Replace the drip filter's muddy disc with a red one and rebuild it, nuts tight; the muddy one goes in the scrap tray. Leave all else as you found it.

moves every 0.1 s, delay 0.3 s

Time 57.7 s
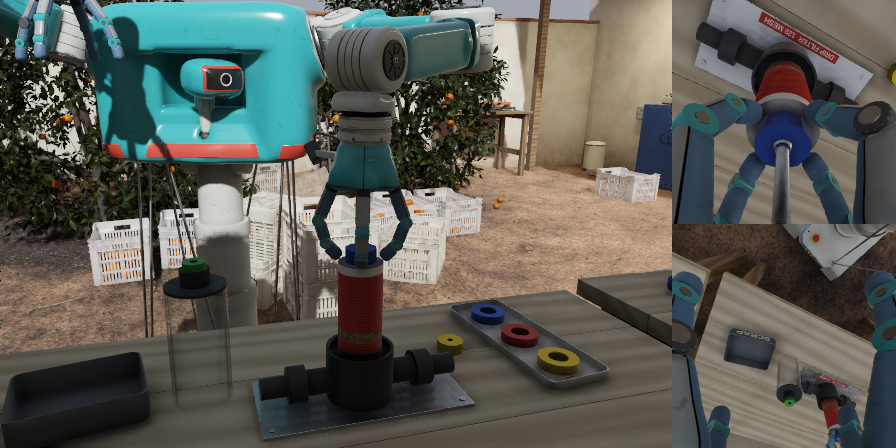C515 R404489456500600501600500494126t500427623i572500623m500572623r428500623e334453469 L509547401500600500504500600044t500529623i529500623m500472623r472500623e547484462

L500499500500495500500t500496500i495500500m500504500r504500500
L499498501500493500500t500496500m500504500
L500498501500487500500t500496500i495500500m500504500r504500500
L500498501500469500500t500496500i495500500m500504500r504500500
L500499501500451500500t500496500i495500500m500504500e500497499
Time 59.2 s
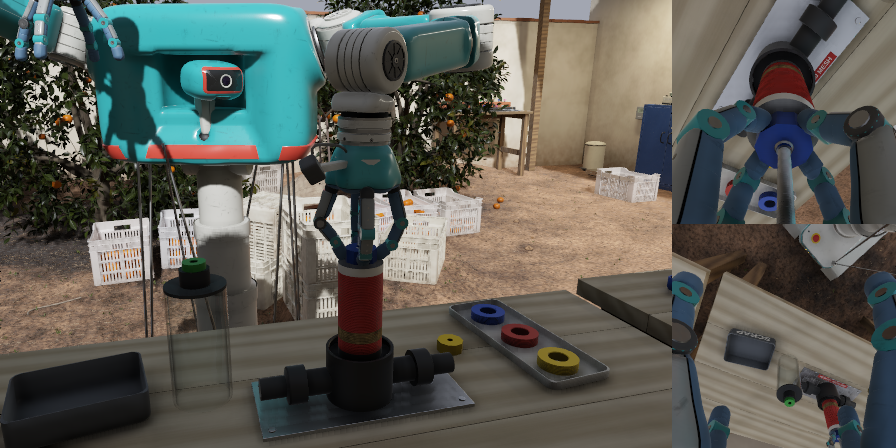C515 R404489456500600501600500494126t500427623i572500623m500572623r428500623e334453469 L509547400500600500402500479029t500521622i521500622m500478622r479500622e547484461

L500497501501441500500
L500497501501441500500
L500497501500442500500
L500497501500441500500
L500497501501441500500
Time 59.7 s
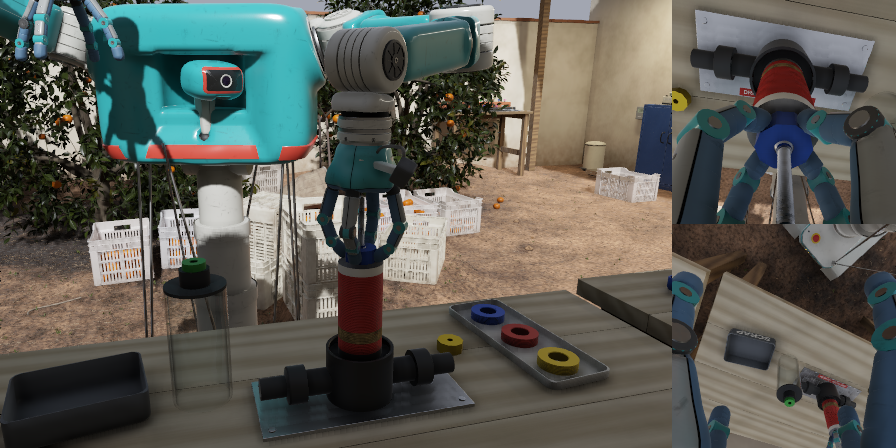C515 R404489456500600501600500494126t500427623i572500623m500572623r428500623e334453469 L509547400500600500475500403029t500521622i521500622m500478622r479500622e547484461

L500497501501442500500
L500497501501441500500e499496499
L500497501501441500500
L500497501500441500500
L500497501500442500500
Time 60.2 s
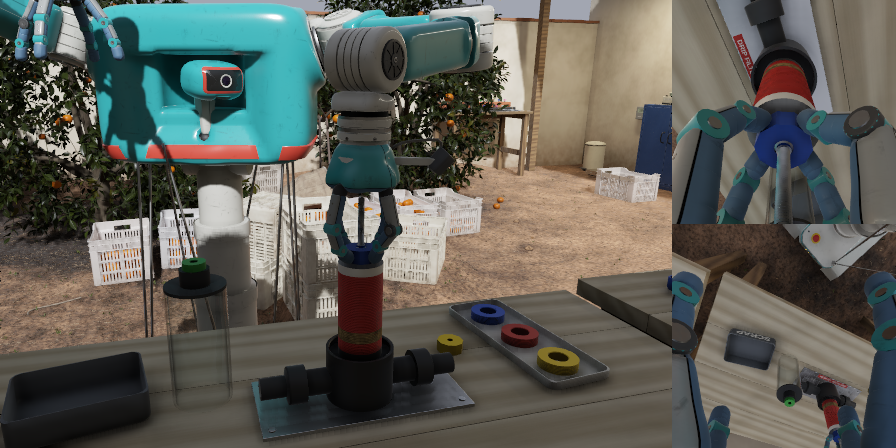C515 R404489456500600501600500494126t500427623i572500623m500572623r428500623e334453469 L509547400500600500576500434029t500521621i521500622m500478622r479500622e547484461

L500498501501442500500
L500498501501446500500
L500497501500466500500
L500498501500488501500
hold
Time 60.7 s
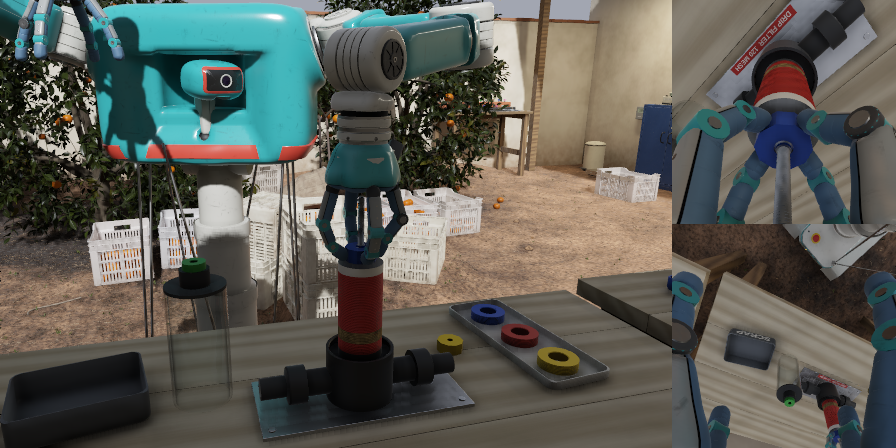C515 R404489456500600501600500494126t500427623i572500623m500572623r428500623e334453469 L509547400500600500592500539029t500521621i521500622m500478622r479500622e547483461

hold
L500498500500502500500t500483491i475500486m500526486r525500486
L500498500500504500500t500501500i499500500m500501500r501500500
L500498501499508500500t500501500i501500500m500499500r499500500
L500498501499515500500t500502500i502500500m500498500r498500500
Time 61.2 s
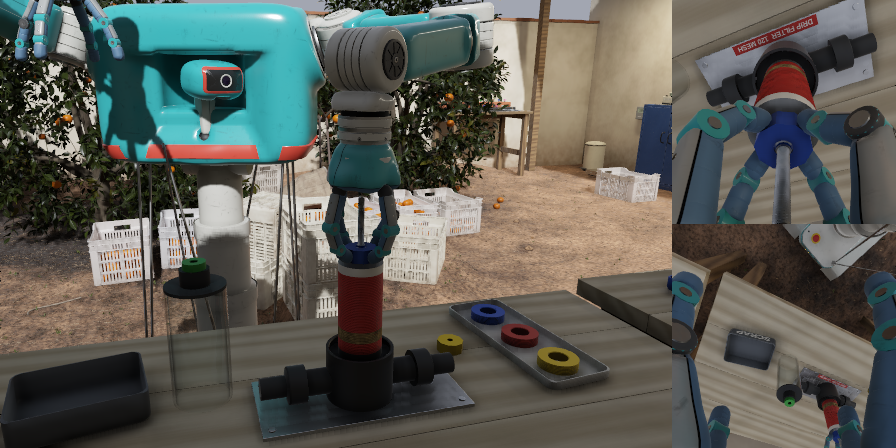C515 R404489456500600501600500494126t500427623i572500623m500572623r428500623e334453469 L509547400500600500576500565029t500521621i521500622m500478622r479500622e547483461

L500499501500532500500t500503500i503500500m500497500r497500500
L500499501500549500500m500497500
L500499501499557500500r497500500
L500498501499558500500t500501500i503500500m500497500r497500500
L500498501499558500500t500502500i503500500r497500500
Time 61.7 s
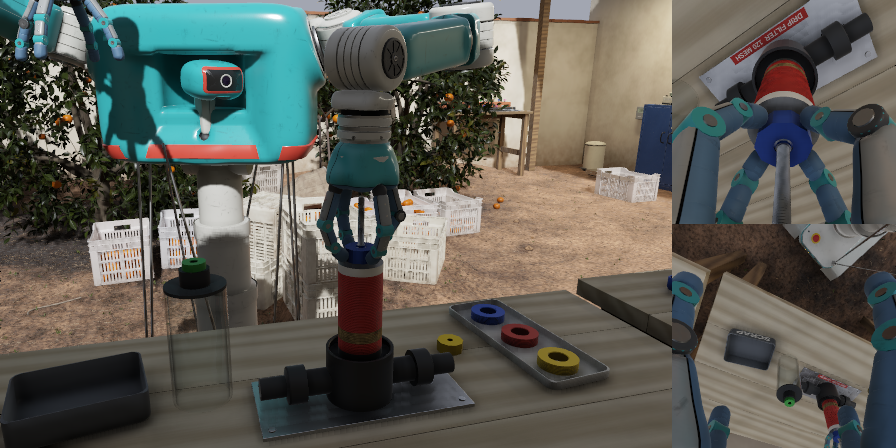C515 R404489456500600501600500494126t500427623i572500623m500572623r428500623e334453469 L509547400500600500592500540035t500524622i525500623m500476623r476500622e547483461

L500499501499558500500t500503501i503500500m500498500
L500499501499558500500i502500500m500498500r498500500
L500498501499558500500i502500500
L500498501499558500500
L500499501500558500500
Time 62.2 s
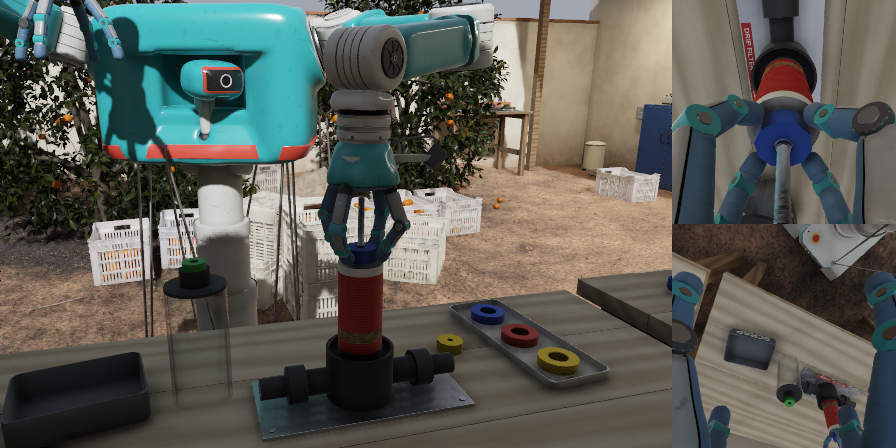C515 R404489456500600501600500494126t500427623i572500623m500572623r428500623e334453469 L509547400500600500578500437042t500527622i528500623m500472623r472500622e547483461

L500499501500558500500
L500499501499557500500
L500498501499558500500
L500498501499558501500
L500498501499559501500
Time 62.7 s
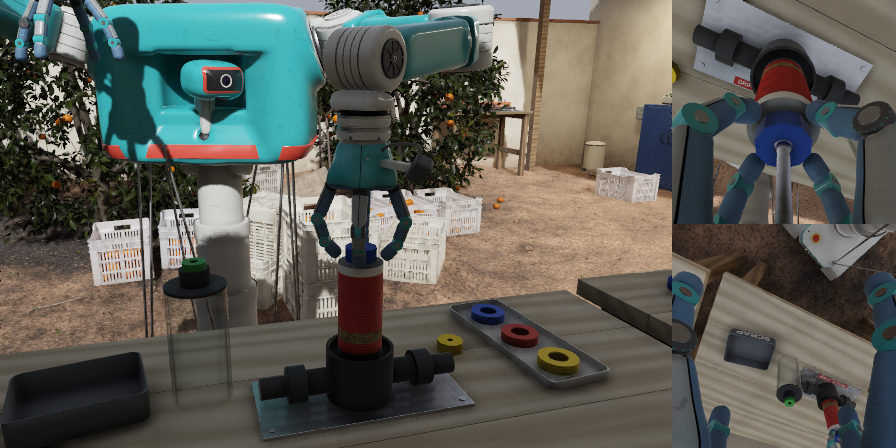C515 R404489456500600501600500494126t500427623i572500623m500572623r428500623e334453469 L509547400500600500489500401045t500529623i530500623m500471623r471500623e547484461

L500499501499558500500
L500498501499558500500
L500498501499558500500
L500498501499557500500
L500499501499558500500
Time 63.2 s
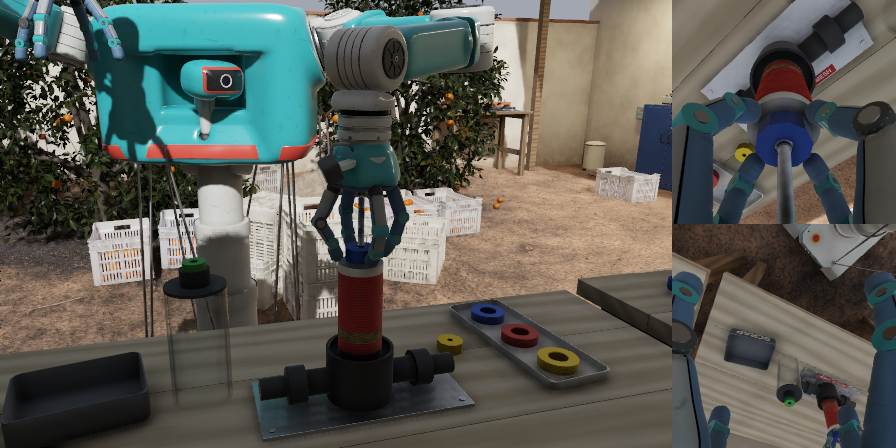C515 R404489456500600501600500494126t500427623i572500623m500572623r428500623e334453469 L509547400500600500403500476045t500529623i530500623m500471623r471500623e547484461

L500499501499558500500
L500498501499558500500e500497500
L500498501499558500500
L500498500499554500500
L500499501500533500500
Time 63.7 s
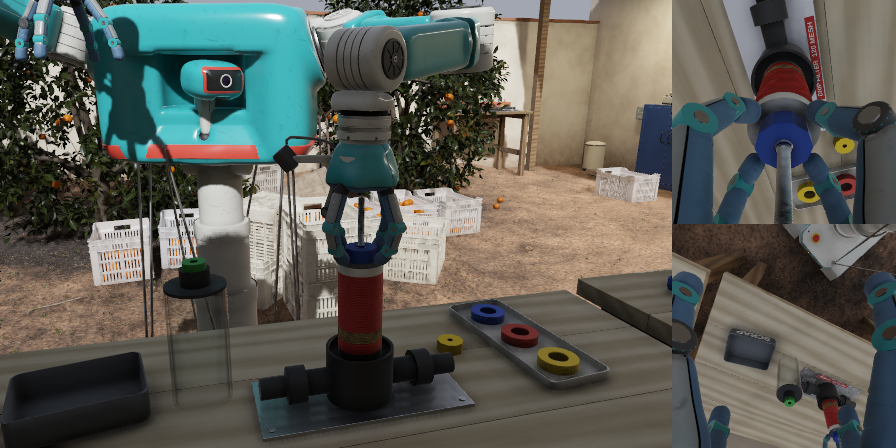C515 R404489456500600501600500494126t500427623i572500623m500572623r428500623e334453469 L509547400500600500435500576045t500529623i530500623m500471623r471500623e547484462

L500499501500511500500
L500499501500502500500
hold
L500498501
Lt500496500i496500500m500503500r503500500
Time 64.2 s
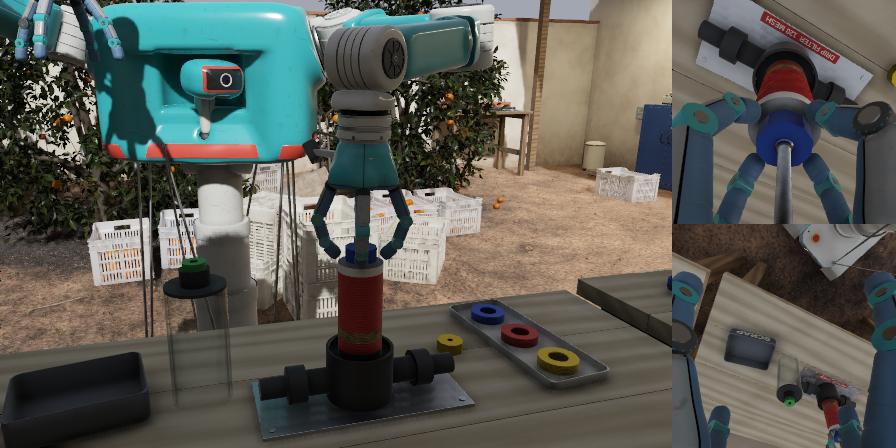C515 R404489456500600501600500494126t500427623i572500623m500572623r428500623e334453469 L509547400500600500503500600045t500529623i530500623m500471623r471500623e547484461

L500498501500498500500t500495500i490500500m500510500r509500500
L500498501500495500500i495500500
L500498501500492500500t500495500i495500500m500504500r504500500
L500498501500487500500t500495500i499500500r499500500
L500498501500469500500t500494498i490500497m500510497r509500497
L500498501500451500500t500483491i472500485m500528485r528500485
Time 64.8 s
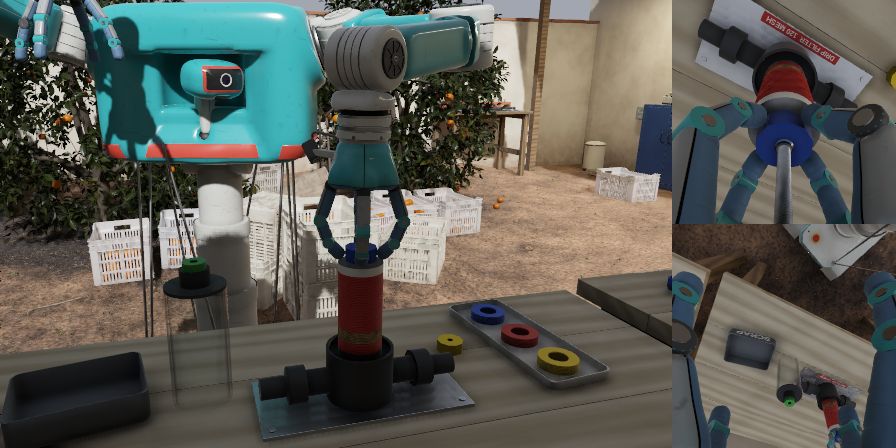C515 R404489456500600501600500494126t500427623i572500623m500572623r428500623e334453469 L509547400500600500500500600035t500525623i524500623m500476623r476500623e547484461

L500498501501443500500t500477486i466500478m500535477r535500478
L500498501501443500500t500479488i469500480m500532479r531500481
L500498501501442500500t500481489i471500482m500531481r529500483
L500498501501441500500m500530482
L500498501501442500500
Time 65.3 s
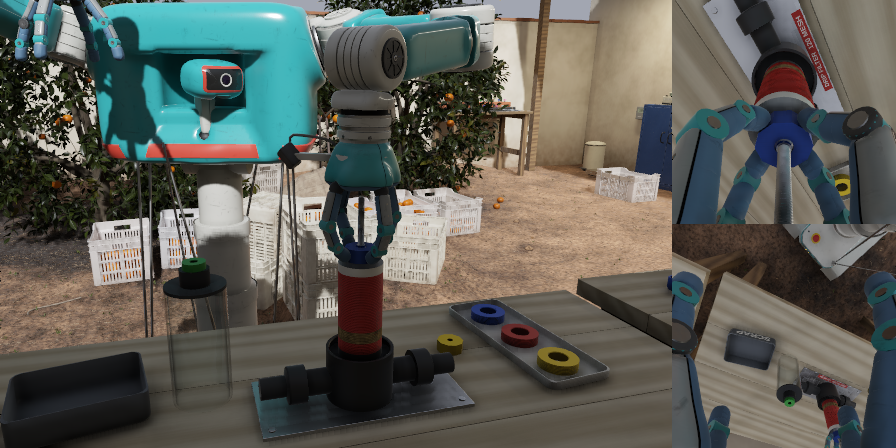C515 R404489456500600501600500494126t500427623i572500623m500572623r428500623e334453469 L509547400500600500437500578030t500521622i522500623m500479623r478500622e547484461

L500498501500442500500m500531481r530500482
L500498501500442500500t500480489i470500481m500532480r531500481
L500498501501442500500e500496500
L500498501501441500500
L500498501501441500500
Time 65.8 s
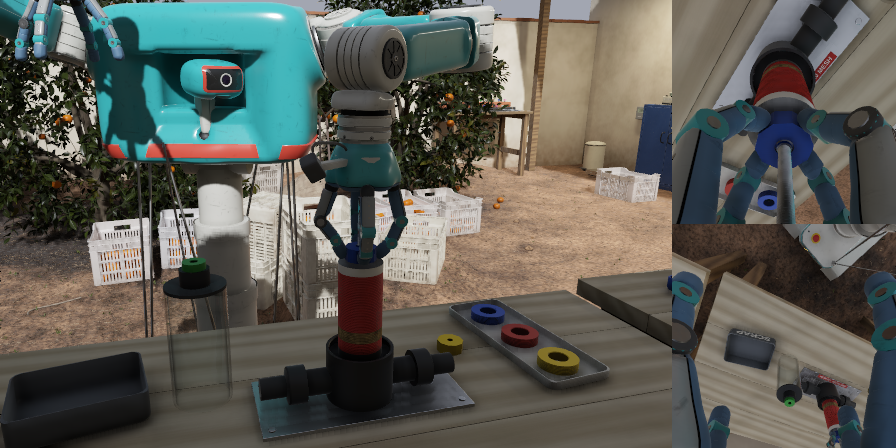C515 R404489456500600501600500494126t500427623i572500623m500572623r428500623e334453469 L509547400500600500401500490029t500521622i521500622m500479623r478500622e547484461

L500498501501441500500
L500498501501441500500
L500498501500441500500
L500498501500442500500
L500498501501442500500
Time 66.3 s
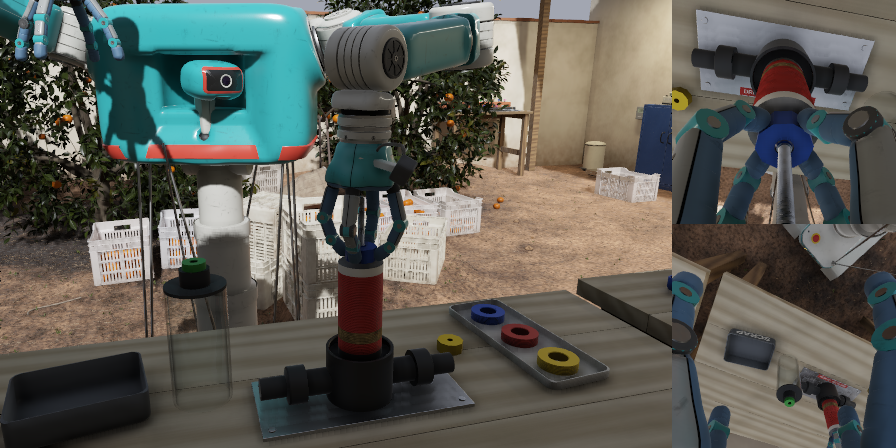C515 R404489456500600501600500494126t500427623i572500623m500572623r428500623e334453469 L509546400500600500475500403029t500521622i521500622m500479623r478500622e547483461

L500498501501442500500
L500498501501441500500
L500498501501441500500
L500498501501442500500
L500498501501441500500
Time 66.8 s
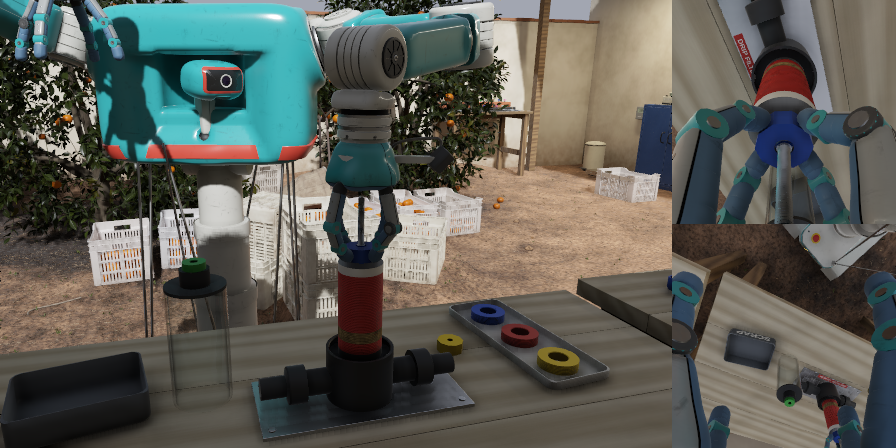C515 R404489456500600501600500494126t500427623i572500623m500572623r428500623e334453469 L509546400500600500568500427029t500521622i521500622m500479623r478500622e547483461

L500498501500442500500
L500498501500445500500
L500498501501466500500
L500498501501488500500t500480488i469499481m499532479r531499481
Li469499481m499532479r531499481
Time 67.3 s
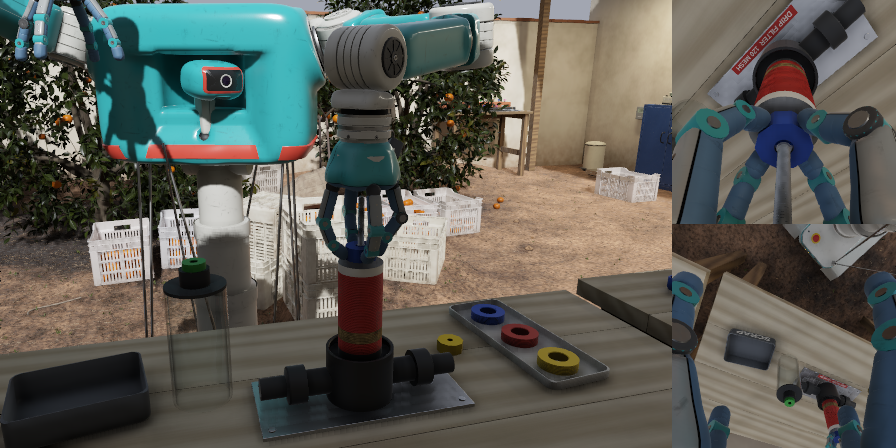C515 R404489456500600501600500494126t500427623i572500623m500572623r428500623e334453469 L509546400500600500592500539029t500521622i521500622m500479623r478500622e547483461

Li469499481r531499481
Lt500484492i476499487m499526486r525499487
L500498501499502500500t500494498i491500497m500510497r509500497
L500498501499504500500t500501500i501500500m500499500r499500500
L500498501500508500500t500502500i502500500m500498500r498500500
L500499501500515500500t500503500i503500500m500497500r497500500
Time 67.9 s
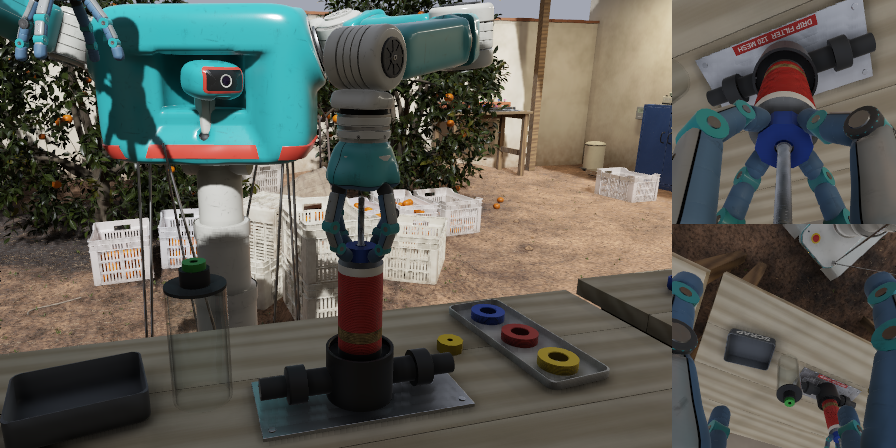C515 R404489456500600501600500494126t500427623i572500623m500572623r428500623e334453469 L509546400500600500576500565029t500521622i521500622m500479623r478500622e547483461

L500499501500532500500t500504500i503500500m500497500r497500500
L500498501500549500500r497500500
L500498501499557500500i503500500m500497500
L500499501499559500500t500502500m500497500r498500500
L500499501499558500500i502500500r498500500
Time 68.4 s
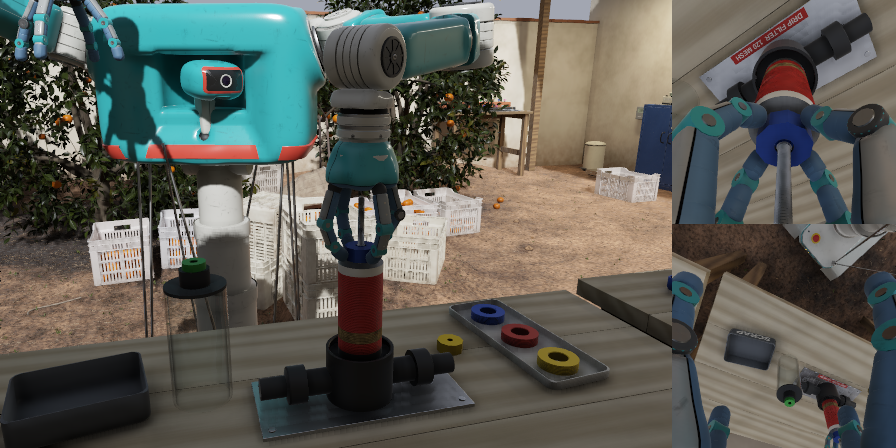C515 R404489456500600501600500494126t500427623i572500623m500572623r428500623e334453469 L509546400500600500592500540037t500525622i525500623m500475623r475500623e547483461

L500499501500558500500t500501501
L500498501500558500500t500501501i501500500m500499500
L500498501499558500500
L500498501499558501500
L500499501499558501500
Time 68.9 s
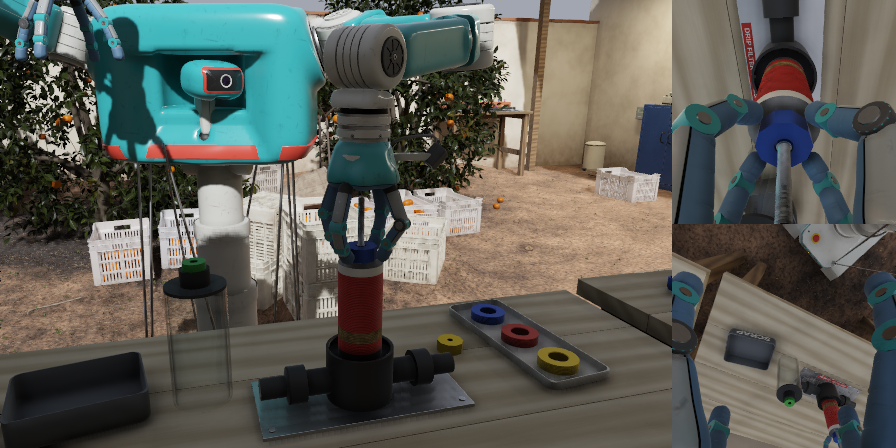C515 R404489456500600501600500494126t500427623i572500623m500572623r428500623e334453469 L509546400500600500584500446043t500528622i528500623m500472623r472500623e547483461

L500499501499558500500
L500498501499558500500
L500498501499558500500e500496500
L500498501499558500500
L500498501499558500500
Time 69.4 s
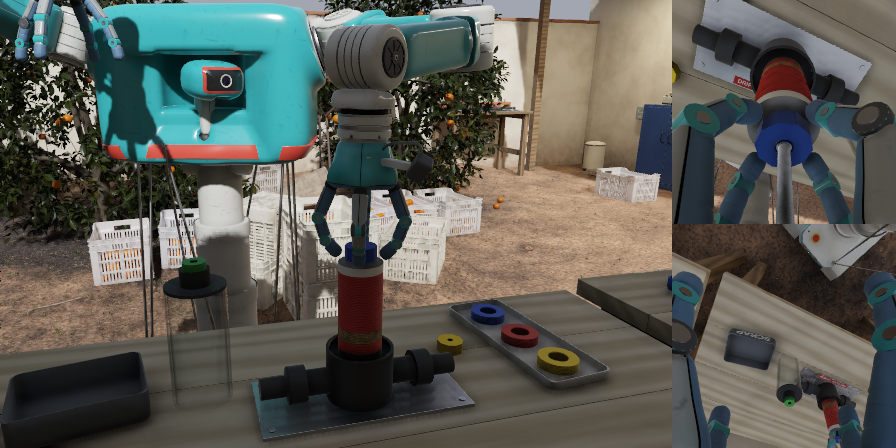C515 R404489456500600501600500494126t500427623i572500623m500572623r428500623e334453469 L509546400500600500489500401044t500529623i529500623m500471623r471500623e547484461

L500499501499558500500
L500499500499558500500
L500499501499558500500
L500498501499558500500
L501498501500558500500
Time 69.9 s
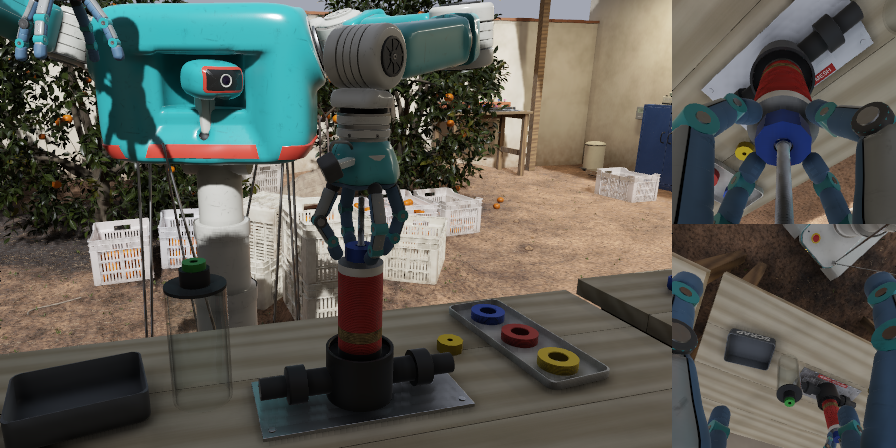C515 R404489456500600501600500494126t500427623i572500623m500572623r428500623e334453469 L509546401500600500406500465044t500529623i529500623m500471623r471500623e547483461

L501499501500558500500
L500499501499558500500
L500498501499558500500
L500498501500555500500
L500499501500533500500
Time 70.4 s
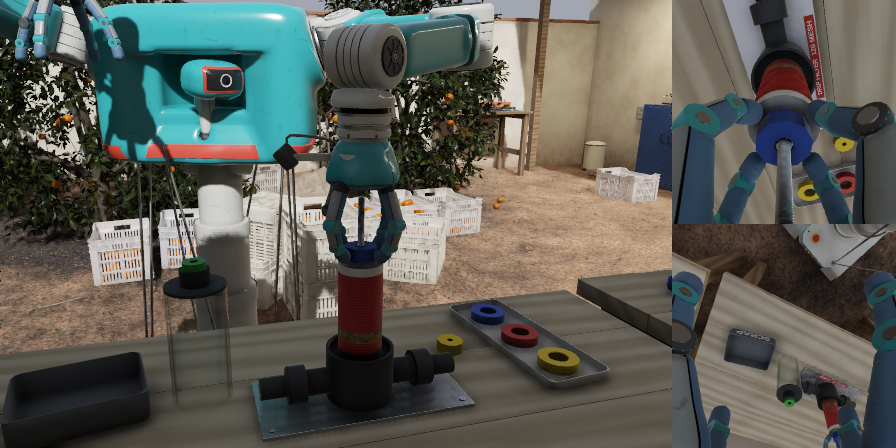C515 R404489456500600501600500494126t500427623i572500623m500572623r428500623e334453469 L509546400500600500435500576044t500529623i529500623m500471623r471500623e547483461

L500499501500511500500
L500498501500502500500
hold
Lt500495500i496500500m500505500r504500500
L500498501500498500500t500494500i495500500
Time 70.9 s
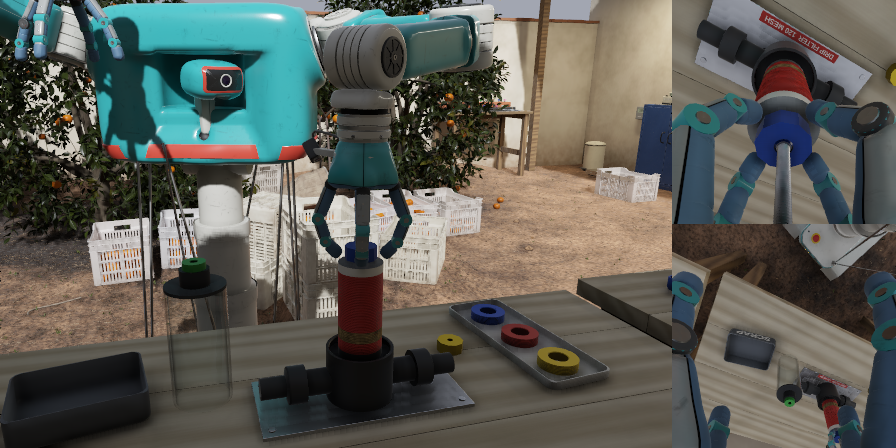C515 R404489456500600501600500494126t500427623i572500623m500572623r428500623e334453469 L509546400500600500503500600044t500529623i529500623m500471623r471500623e547484461

L499498501500495500500m500506500r505500500
L499498500500492500500t500494500i495500500m500506500r505500500
L500499500500487500500i495500500r505500500
L500499501500469500500t500499499m500500499r502500500
L500499501500451500500t500486493i483500492m500519491r518500492
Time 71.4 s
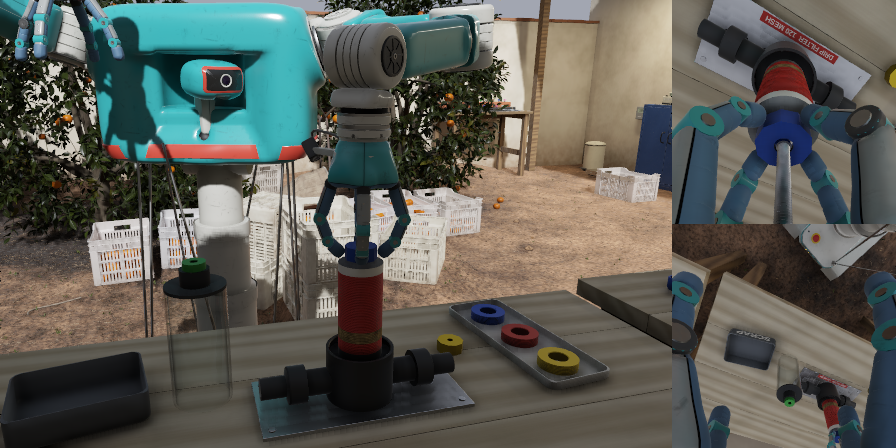C515 R404489456500600501600500494126t500427623i572500623m500572623r428500623e334453469 L509546400500600500500500600036t500524623i525500623m500475623r475500623e547483461

L500499501500444500500t500476486i469500480m500533479r532500480
L500498501501442500500t500474484i466500477m500536476r535500477
L500498501501442500500
L500498501500441500500t500474484i466500476m500536475r535500476
L500497501500441500500e500496499
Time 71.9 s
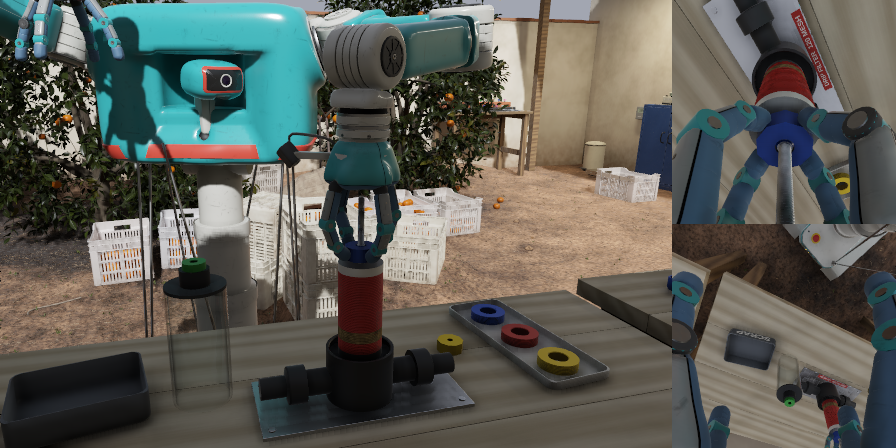C515 R404489456500600501600500494126t500427623i572500623m500572623r428500623e334453469 L509546400500600500446500584031t500522623i521500623m500478623r477500623e547484461

L500497501501441500500t500473484i465500475m500537474r536500475
L500497501501442500500t500473483m500537473r536500474
L500497501500442500500
L499497501500442500500
L499497501500442500500
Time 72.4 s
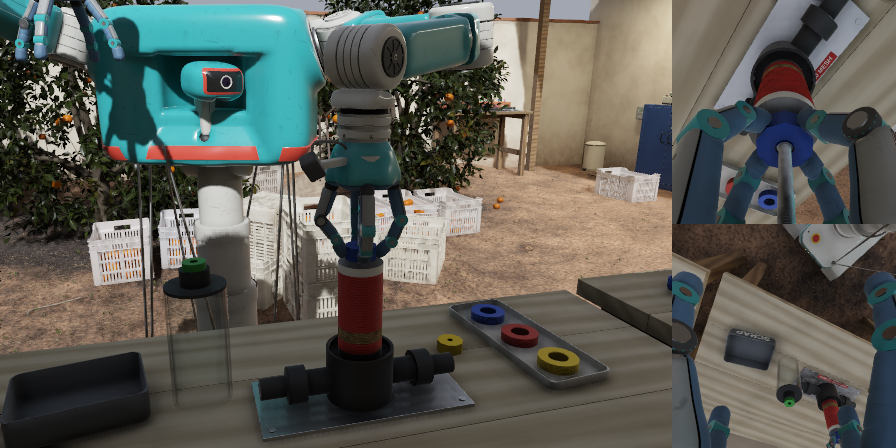C515 R404489456500600501600500494126t500427623i572500623m500572623r428500623e334453469 L509546400500600500402500479029t500521622i521500622m500479623r478500622e547483461

L499497501501442500500
L499497501501442500500
L499497501500441500500
L499497501500442500500
L499497501501442500500
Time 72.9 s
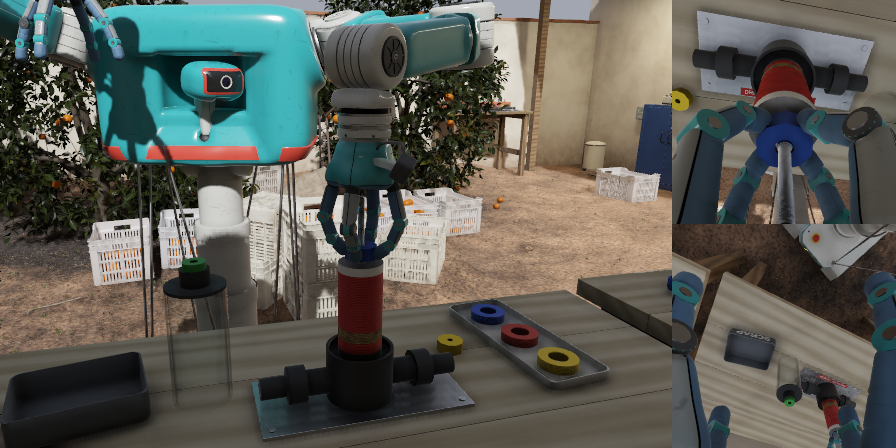C515 R404489456500600501600500494126t500427623i572500623m500572623r428500623e334453469 L509546400500600500475500403029t500521622i521500622m500479623r478500622e547483461

L499498501501441500500
L499498500500442500500
L499497500500442500500
L499497500501442500500
L499498500501442500500
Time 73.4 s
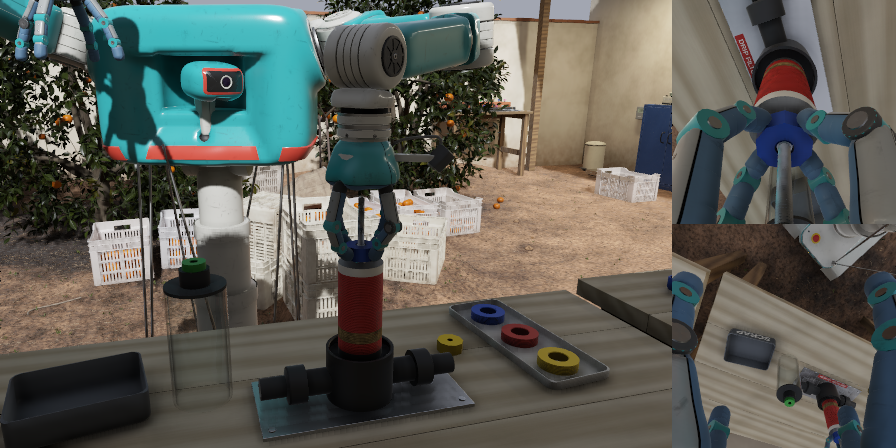C515 R404489456500600501600500494126t500427623i572500623m500572623r428500623e334453469 L509546400500600500576500435029t500521622i521500622m500479623r478500622e547483461

L500498500500442500500
L500498500500445500500
L500498500500466500500i464500474
hold
hold
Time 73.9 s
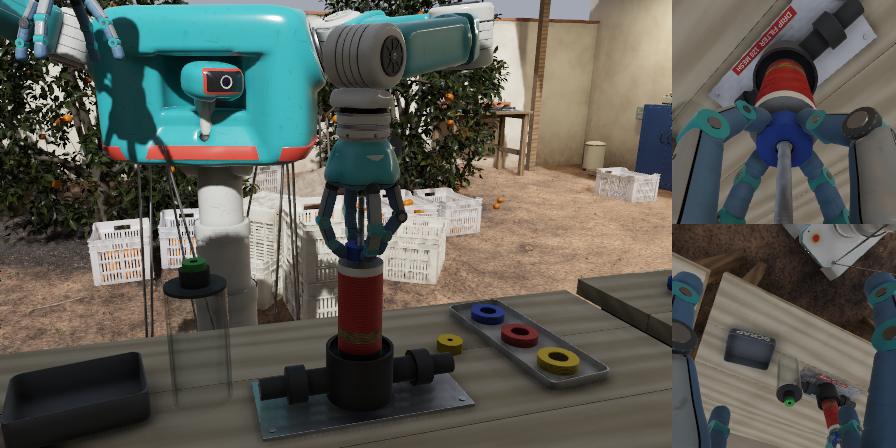C515 R404489456500600501600500494126t500427623i572500623m500572623r428500623e334453469 L509546401500600500592500539029t500521622i521500622m500479623r478500622e547483461

hold
L500498500500502501500t500485493i480500489m500522489r521500489
L500498500500504501500t500499500i499500500m500501500r501500500
L500498500499509500500t500501500i501500500m500499500r499500500
L500498500499516500500t500502500i502500500m500497500r498500500
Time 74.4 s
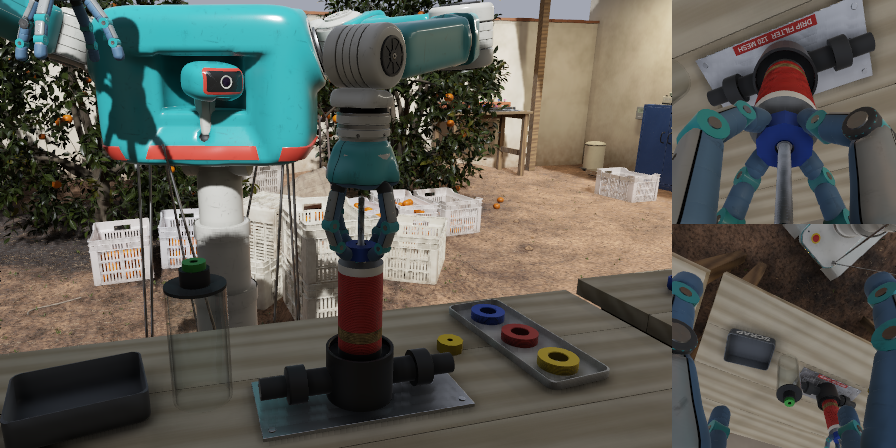C515 R404489456500600501600500494126t500427623i572500623m500572623r428500623e334453469 L509546401500600500577500564029t500521622i521500622m500479623r478500622e547483461

L500499500499531500500t500503499i503500499m500497499r497500499
L500499501499547500500t500503500i503500500m500497500r497500500
L500499501499553500500t500502499i503500500m500497500
L501499501500554500500
L501499501500555500500m500498500
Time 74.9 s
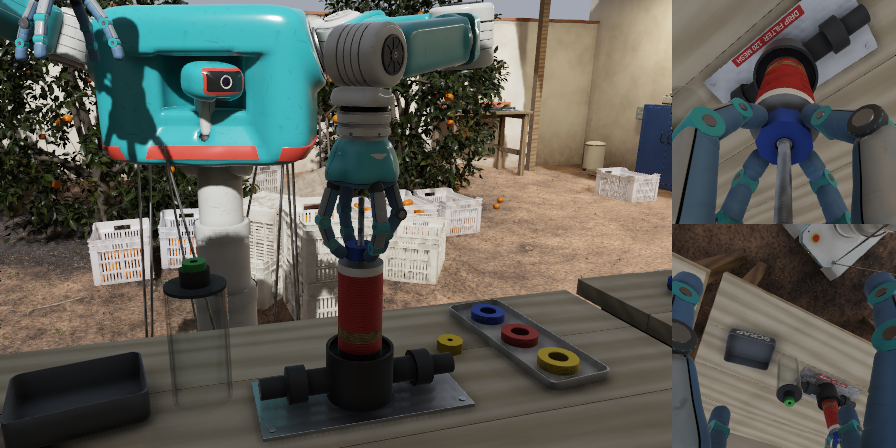C515 R404489456500600501600500494126t500427623i572500623m500572623r428500623e334453469 L509546400500600499595500531037t500526623i524500623m500475623r475500622e547483461

L500499501499555500500t500501500i502500500m500498500r499500500e499497499
L500499502499554500500t500501501r498500500
L500498501499554500500
L500498501499555500500
L500498501499554500500
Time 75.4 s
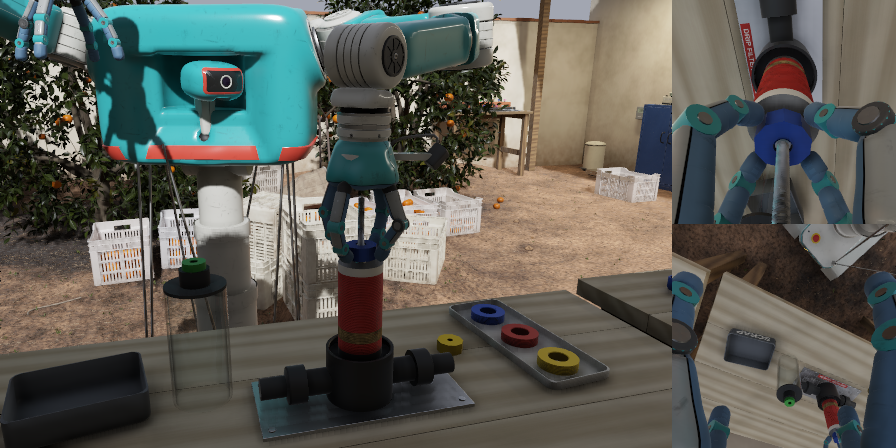C515 R404489456500600501600500494126t500427623i572500623m500572623r428500623e334453469 L509546400500600500575500434042t500527622i527500623m500472623r473500623e547483461

L501498501499554500500
L500498501499555500500
L500499501499554500500
L500499501499554500500t500501500
L500499501499554501500
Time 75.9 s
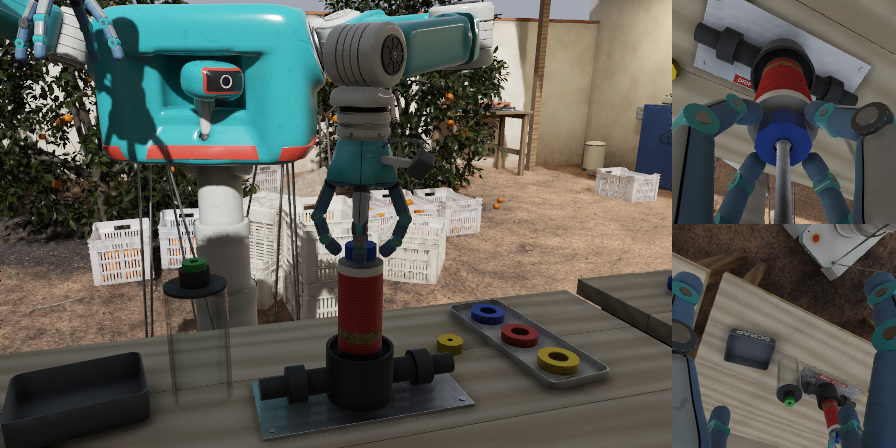C515 R404489456500600501600500494126t500427623i572500623m500572623r428500623e334453469 L509546400500600500481500402043t500528623i528500623m500472623r471500623e547483461

L500498501499555500500
L500498501499555500500
L500498501500554500500
L500499501500554500500
L500499501499554500500
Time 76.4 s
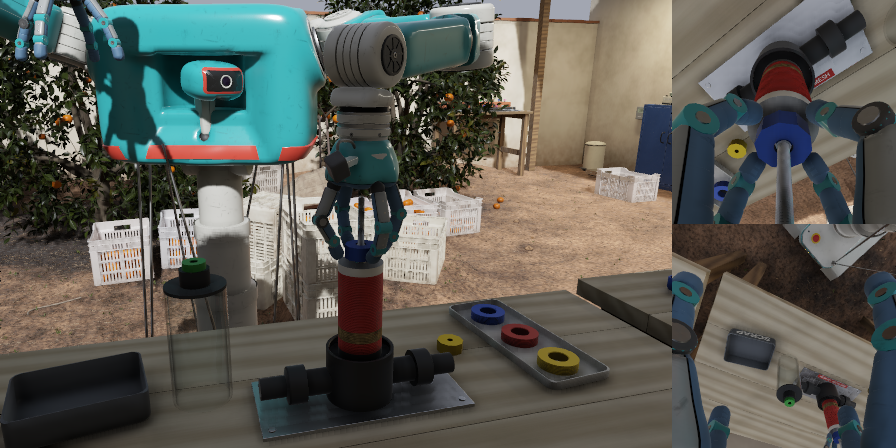C515 R404489456500600501600500494126t500427623i572500623m500572623r428500623e334453469 L509546400500600499406500467044t500529623i528500623m500472623r471500623e547483461

L500499501499555500500
L500498501499555500500
L500498501499554500500
L501499501500554500500
L500499501500555500500
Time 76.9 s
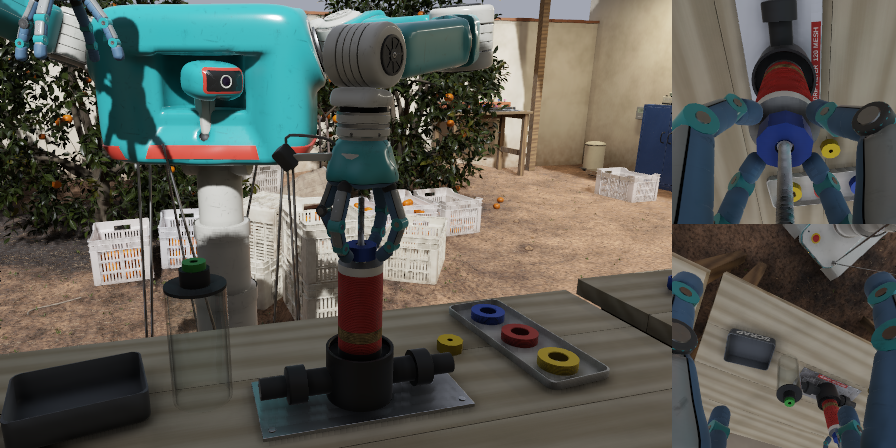C515 R404489456500600501600500494126t500427623i572500623m500572623r428500623e334453469 L509546400500600500417500556044t500529623i528500623m500472623r471500623e547484461

L500498501499551500500
L500498501499532500500
L500499501500511500500
hold
hold
